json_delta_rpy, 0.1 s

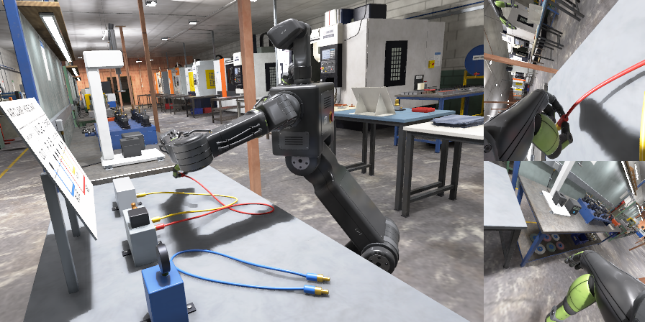R 288 -422 255, 0 0 -100, 100 0 0, 96, tips 15 -12 123, 21 106 124, 4 106 125, -13 107 122, -28 104 102. L 476 195 60, 51 -6 -86, 12 99 0, 2, tips 18 -35 106, 18 -59 108, 6 -45 63, -10 -43 56, -22 -42 50. Base. Camera -306 1155 420, 45 -86 -25, -89 -44 -7

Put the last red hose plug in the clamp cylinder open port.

{"left": {"position": {"x": 4.9, "y": 6.0, "z": 6.1}, "rotation": {"roll": 0.1, "pitch": 0.0, "yaw": 5.1}, "grip": 0.00}}
